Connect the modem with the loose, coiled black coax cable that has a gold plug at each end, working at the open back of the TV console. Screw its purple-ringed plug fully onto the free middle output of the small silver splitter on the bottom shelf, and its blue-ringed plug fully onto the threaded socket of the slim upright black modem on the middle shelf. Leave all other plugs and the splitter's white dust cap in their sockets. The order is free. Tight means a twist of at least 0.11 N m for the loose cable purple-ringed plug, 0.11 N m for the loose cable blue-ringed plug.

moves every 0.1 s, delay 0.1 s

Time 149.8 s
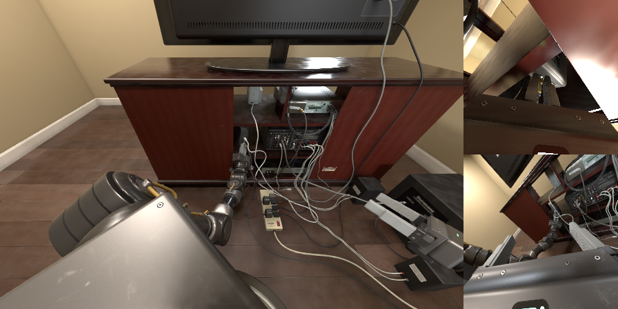C542 R587582303447507585578543545110e622620201 L518642433516470594445418483012e487640310 E545541

L498498499485500555500e466509498
L499498499487500548500
L500497499490500537500
L501499500494500524500
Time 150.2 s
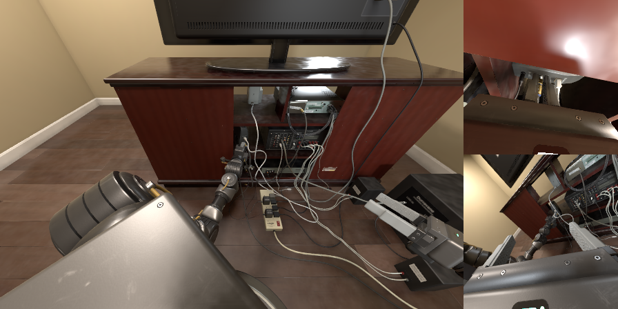C542 R587582303447507585578543545110e622620201 L517641432524505597509400503010e475644307 E545541

L500500500497500513500
L500501500498500505500
L500501500499500502500
hold
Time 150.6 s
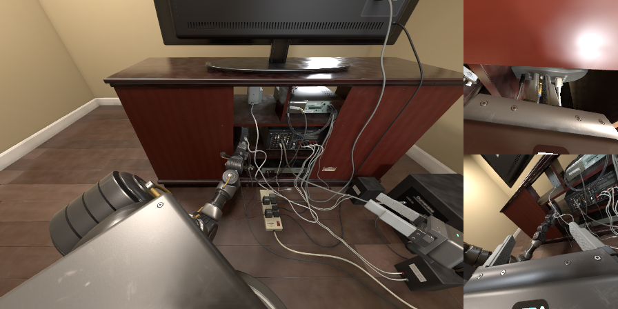C542 R587582303447507585578543545110e622620201 L517640432523514596526404507010e474644309 E545541

hold
hold
L500501500500500500510
L500501500500500500508
hold
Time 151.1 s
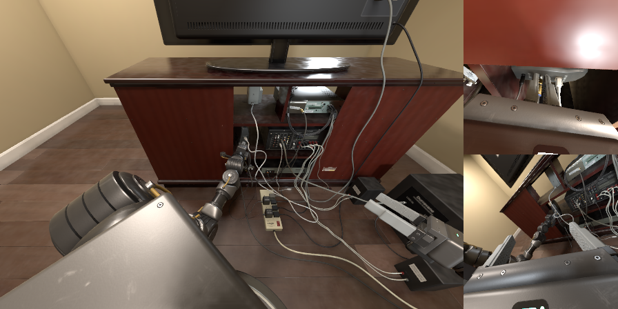C542 R587582303447507585578543545110e622620201 L517640432523513596526404507010e474644309 E545541

hold
L500500500501500498500
L501500500504499485500
L501502500508498470500
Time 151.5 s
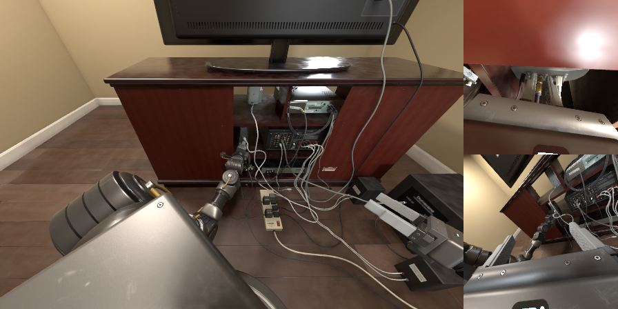C542 R587582303447507585578543545110e622620201 L517640432523512597524403507018e474644309 E545541

L501502500511499461500
L500502500512499459500
L500501500512500458500
L501502499511500461500
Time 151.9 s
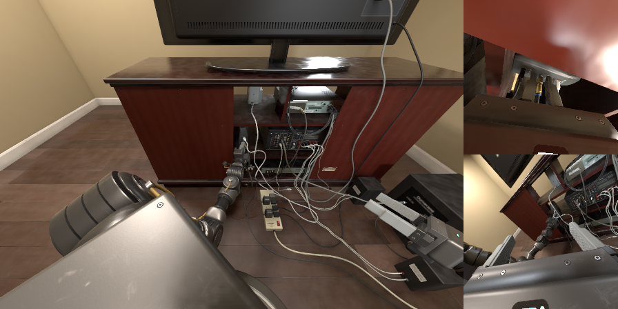C542 R587582303447507585578543545110e622620201 L517641432521486597474404492018e479644306 E545541

L500500500509500472500
L500500499505500485482
hold
hold
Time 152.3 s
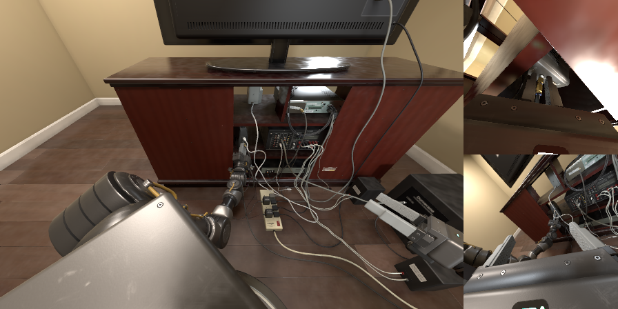C542 R587582303447507585578543545110e622620201 L517642432514470594444419483016e486641308 E545541

hold
L500500501499500501500
L500500500498500508500
L500499500496500515500
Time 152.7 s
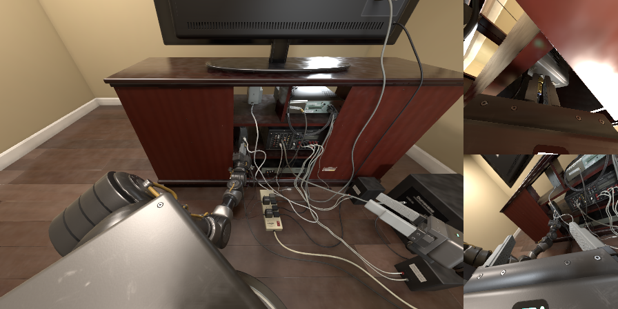C542 R587582303447507585578543545110e622620201 L518641432514471595444419483011e487641308 E545541

L499499500494500520500
L499499500494500522500
L499500500494500523500
L500499500494500522500e484503501
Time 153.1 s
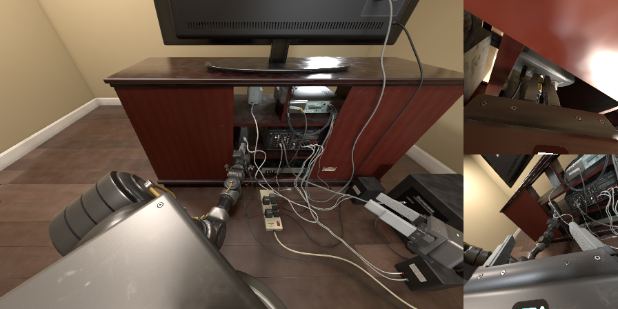C542 R587582303447507585578543545110e622620201 L517641432520483597468406490011e482643306 E545541

L501499500494500521500
L500499500495500520500
L500499500495500518500
L500499500496500515500
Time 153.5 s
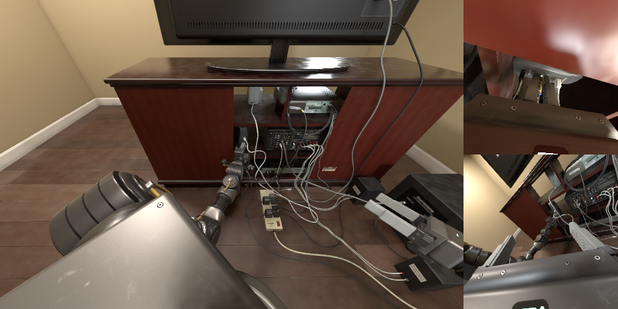C542 R587582303447507585578543545110e622620201 L517641432523497597495400499010e477644306 E545541

L500500500498500510500
hold
L500500500500500501500
hold
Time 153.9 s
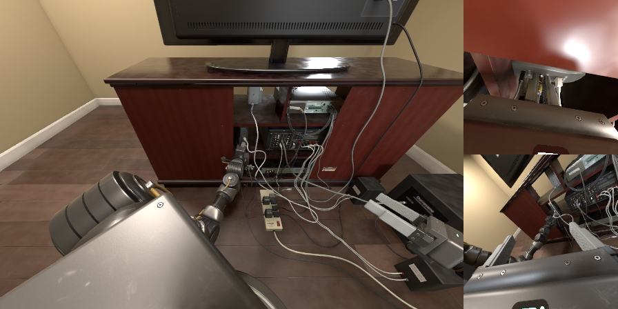C542 R587582303447507585578543545110e622620201 L517641432523503597506400501010e476644307 E545541

hold
hold
L500500500500500501500
L500500500498500506500
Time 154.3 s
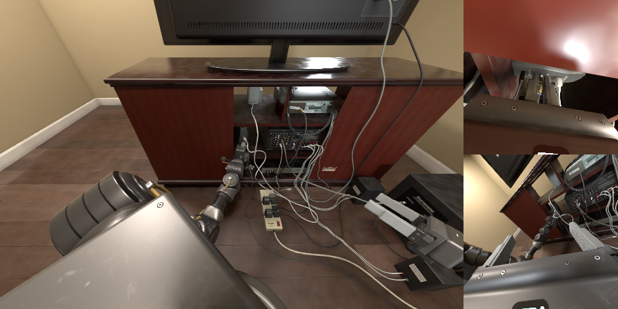C542 R587582303447507585578543545110e622620201 L517641432523503597506400501010e476644307 E545541

L500500500497500512500
L499500500496500515500
L499500500496500515500
L499500500496500515500
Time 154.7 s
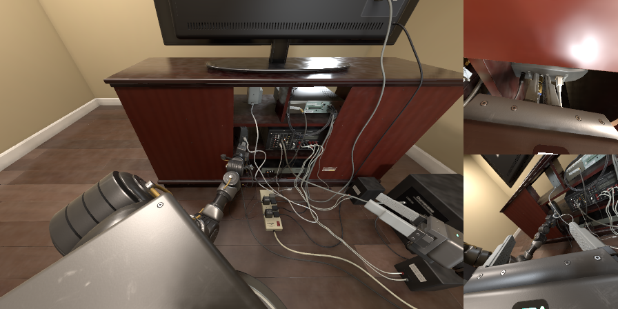C542 R587582303447507585578543545110e622620201 L517641432522510597520402506010e475644308 E545541

L500500500496500515500
L500500500497499511500
hold
hold
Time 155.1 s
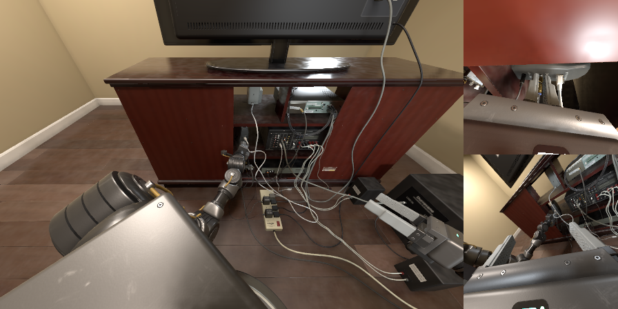C542 R587582303447507585578543545110e622620201 L517640432520518596535407510010e475643310 E545541

hold
hold
hold
hold
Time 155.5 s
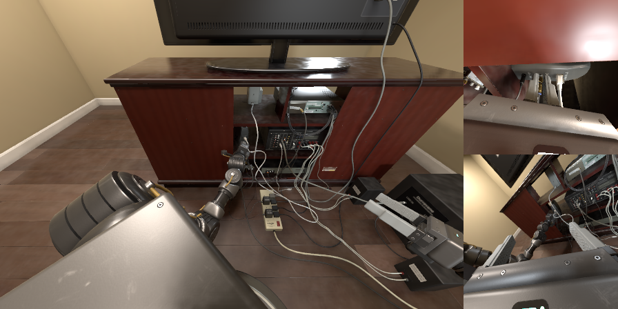C542 R587582303447507585578543545110e622620201 L517640432519518596535407511010e476643310 E545541

hold
L500501500498500506500
L500501500497500512500
L500501500496500515500
L500501500496500515500
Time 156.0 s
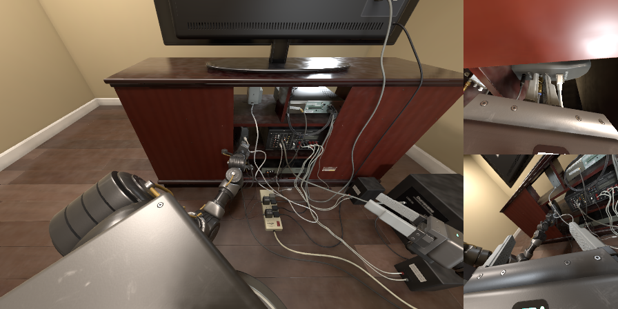C542 R587582303447507585578543545110e622620201 L518640432518521596541410512011e476643311 E545541

L500501500497500510500
hold
hold
hold
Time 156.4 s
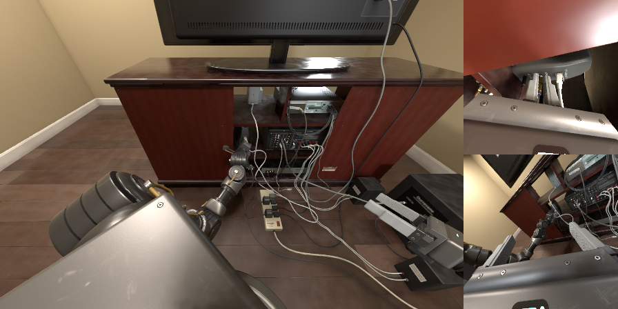C542 R587582303447507585578543545110e622620201 L518640432515527595553416515011e477642313 E545541

hold
hold
hold
hold
L500502499500500496500
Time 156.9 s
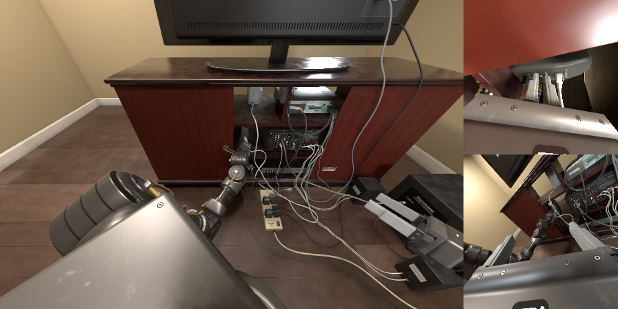C542 R587582303447507585578543545110e622620201 L518640432515527595553416515011e477642313 E545541

L499502500502500492500
L499502501502500490500
L500502504502500491500
L499501507
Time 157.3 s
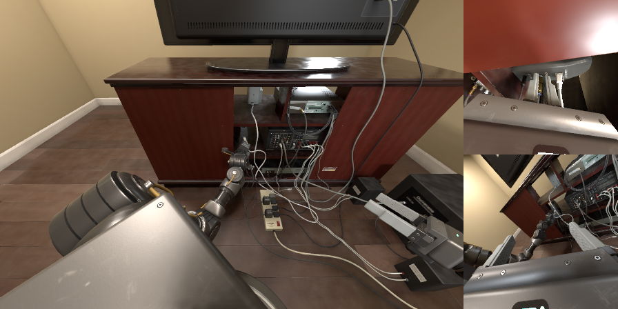C542 R587582303447507585578543545110e622620201 L517640432517523596545411513011e476642312 E545541

L498500508
L497500509
L497500509500500500513
hold
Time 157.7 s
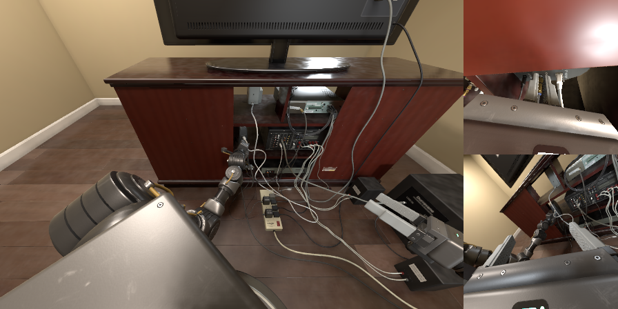C542 R587582303447507585578543545110e622620201 L517640435518522596542410513011e476642313 E545541

L499500503
hold
hold
hold
L499498494
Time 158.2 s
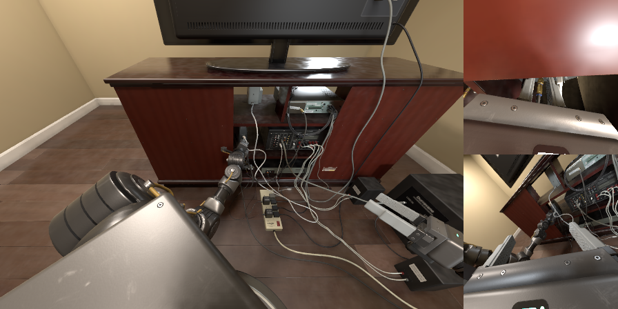C542 R587582303447507585578543545110e622620201 L516641436518522596542410512024e476641314 E545541

L498497488
L496496480
L495495475500500500503
L493494469e489510476
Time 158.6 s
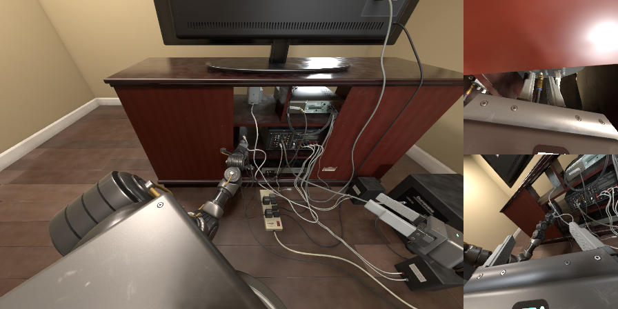C542 R587582303447507585578543545110e622620201 L515639431518522596542410512024e475643311 E545541

L492495463500500500505
L490496456
L489496452
L490497458
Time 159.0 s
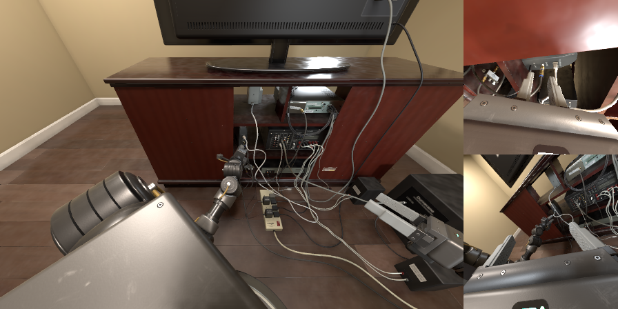C542 R587582303447507585578543545110e622620201 L512637415518522596542410513029e471647299 E545541

L492498468
L496499483
L498500493
hold
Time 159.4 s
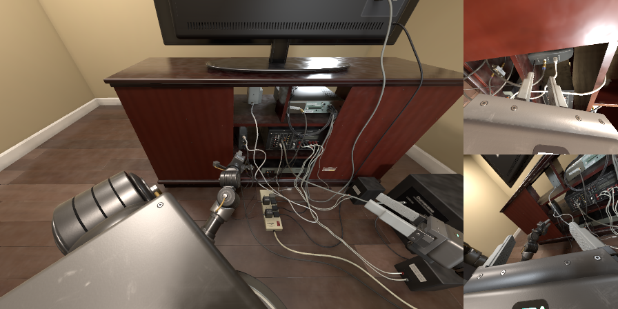C542 R587582303447507585578543545110e622620201 L509637404518522596542410513029e468649287 E545541

hold
L502509499499501504500
L504519497497502509500
L505531496496503514500
L506537495495504518500
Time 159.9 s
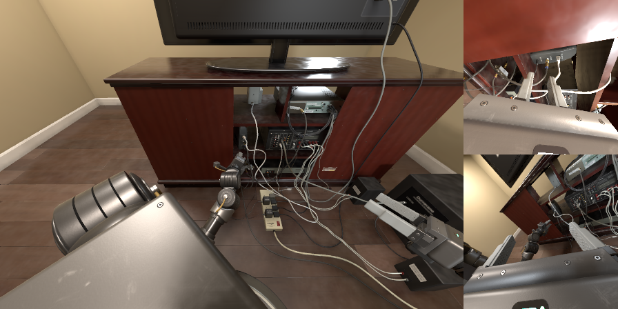C542 R587582303447507585578543545110e622620201 L510640404518524595547413513029e468649287 E545541

L506540494494504520500
L507540494494504520500
L506540494493504520500e502500504
L506540494493505519497
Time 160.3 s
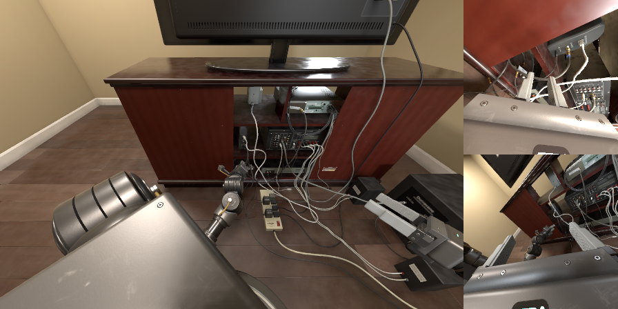C542 R587582303447507585578543545110e622620201 L513655402515535592567428516029e469649286 E545541

L505539494494505519500
L506540494494504520500
L506540494494504520500
L506540494493504519500
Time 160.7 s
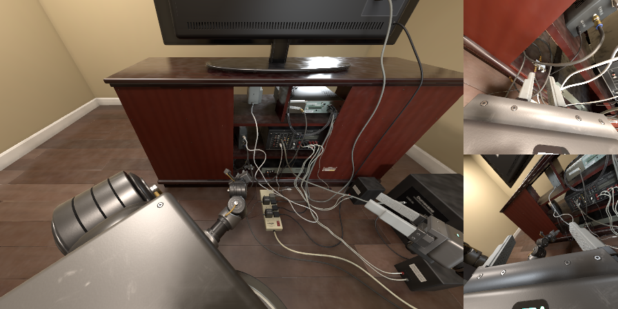C542 R587582303447507585578543545110e622620201 L515670400510547588585450517026e470649288 E545541

L505539494493504519500
L505539494494504520500
L505538494494504520500
L505538494494504519500
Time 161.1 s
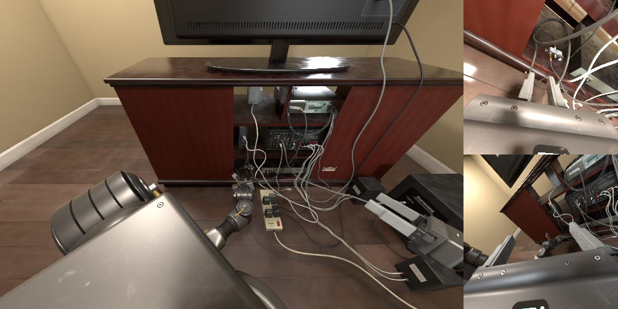C542 R587582303447507585578543545110e622620201 L517686398501556583596475515026e475648291 E545541

L504531495495504515500
L503523496496503512500
L501513497
hold
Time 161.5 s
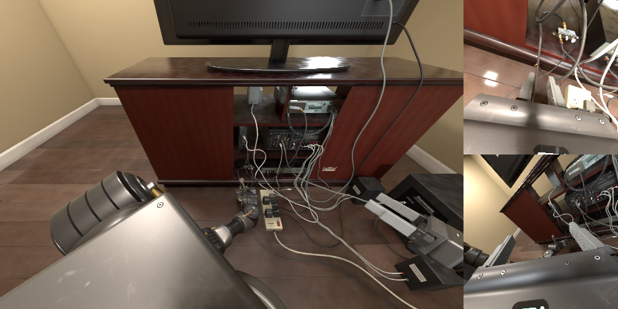C542 R587582303447507585578543545110e622620201 L518698396493561579599497511026e481646295 E545541

L500501500
hold
hold
L501500500499495494500
L503501501498490487500
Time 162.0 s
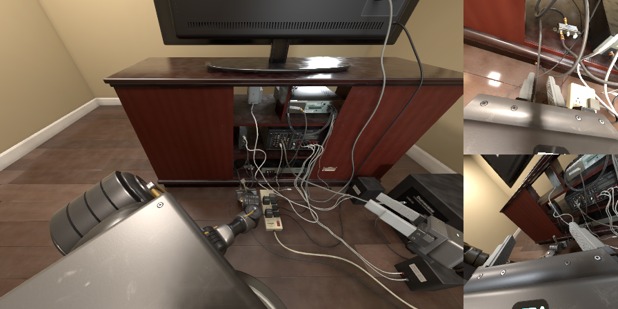C542 R587582303447507585578543545110e622620201 L519699395492561579599499511026e482646296 E545541

L506501502497485480500
L506501503497481476500
L508501503496478473500
L507502504496477473500
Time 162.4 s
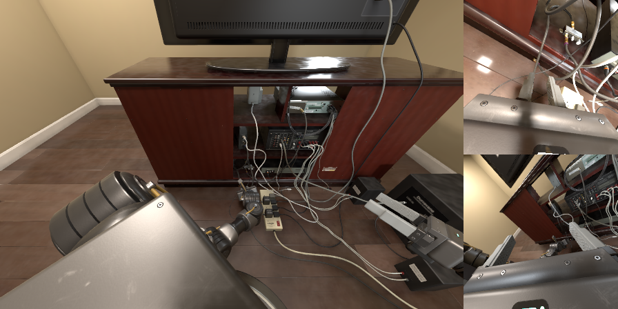C542 R587582303447507585578543545110e622620201 L521700396493565575593477529026e487644295 E545541

L507502504496477473500
L507501503496477475500
L507501503495476475500
L508501502495476476500e514492507
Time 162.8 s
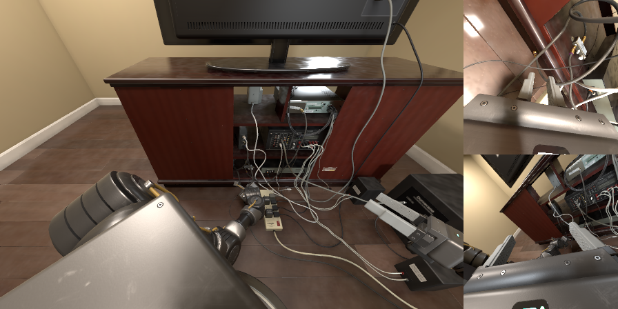C542 R587582303447507585578543545110e622620201 L523701398494571570566450556026e495641295 E545541

L507501503495475476500e510493509
L506501503495474476500e512492508
L507501503495474477500
L508502503495474478500e516490508
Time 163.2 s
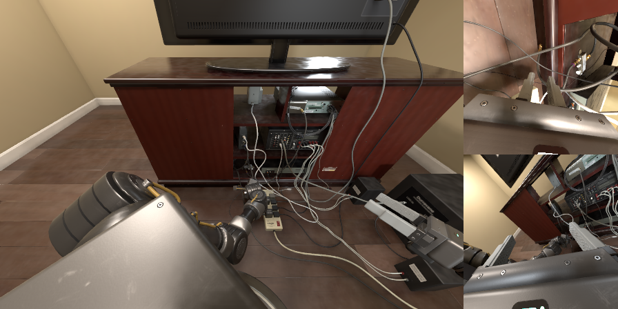C542 R587582303447507585578543545110e622620201 L526701399496577564525439575026e501638298 E545541

L507501503495474478500e512491511
L507502503494474479500e512490511
L506500502495477483500
L505501501496483488500
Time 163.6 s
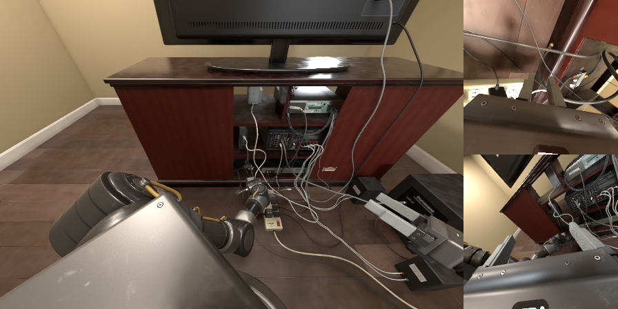C542 R587582303447507585578543545110e622620201 L529702400498582558478443580026e506634302 E545541

L502500501498491493500
hold
hold
hold
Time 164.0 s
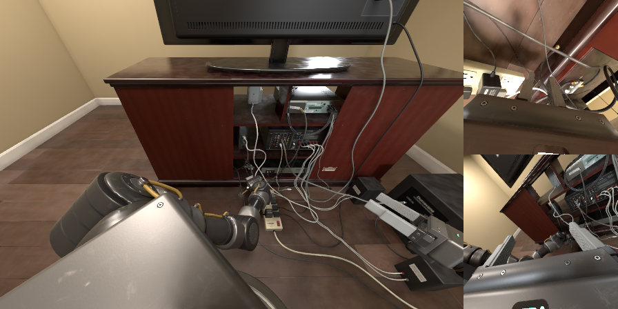C542 R587582303447507585578543545110e622620201 L530702400499584555460450577026e509632304 E545541

R500501500 L500499500
R500505500e499505500 Le501504499
R500509500e499509500 Le502508498
R500510500e500511500 L500501500e502510498
R500506500e500507500 L500500500500499500500e501508498
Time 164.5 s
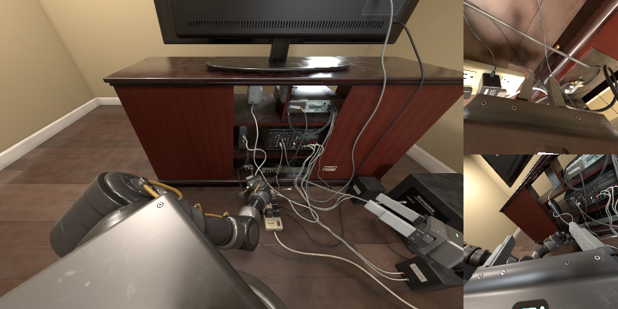C542 R587583303447507585578543545110e622621201 L530701401499584555460450577026e510632303 E545541

Le500503499
hold
hold
hold
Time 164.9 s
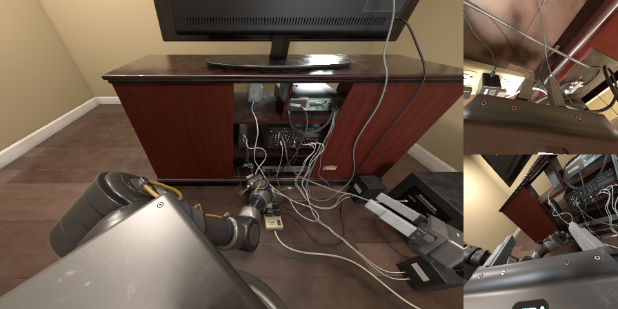C541 R582577303449507586579543543110e615615200 L528694401500584555462450577026e505627304 E545541

hold
Le492505501
Le484509503
Le478512505
Le477511506
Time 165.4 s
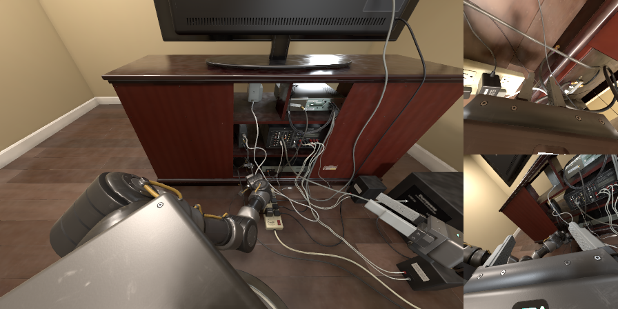C541 R582577303449507586579543543110e615615200 L528694401500584555462450577026e503629305 E545541

Le477510507
Le476509508
Le477508508
L499502500503499498500
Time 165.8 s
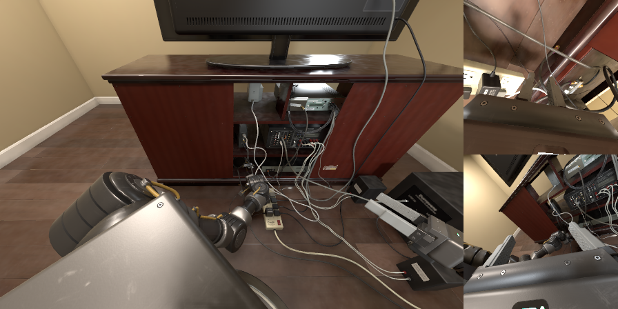C541 R582577303449507586579543543110e615615200 L528694401500584555461450577026e494633307 E545541

L500503500507498496500
L500504500511496493500e490509483
L499505500514495490500e486510482
L498506500516494488500e484510481
